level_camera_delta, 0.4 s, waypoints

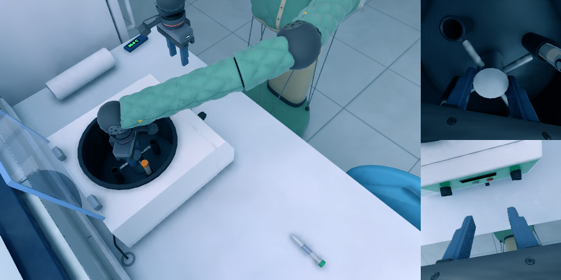R -118 646 698, -1 100 0, -67 0 74, 46. L -271 841 464, 0 100 0, -5 0 -100, 43. Camera 956, -3 85 52, 100 4 0

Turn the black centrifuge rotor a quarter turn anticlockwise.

R500500500500500500500 L499500499500501500523
